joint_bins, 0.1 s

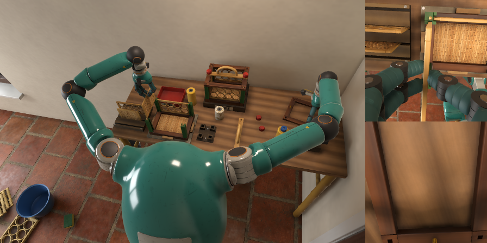R joints 79 87 -67 58 101 -80 14, 511 -604 38, -1 0 -100, 91 -41 0, 126, tips 0 -101 126, 12 102 129, -12 102 129. L joints 115 72 -63 110 -72 104 -31, 447 194 241, 0 5 -100, -14 -99 -5, 0, tips 0 9 145, 12 -8 146, -12 -8 146. Torso joints 413. Base. Camera -303 -187 1106, 56 18 -81, 13 -98 -13

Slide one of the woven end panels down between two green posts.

128 128 128 128 128 128 128 255 128 128 128 128 128 128 128 128 128 127 128 128 128 127 127 128 0 128 128 128 128 128 128 128 128 128 128 128 128 128
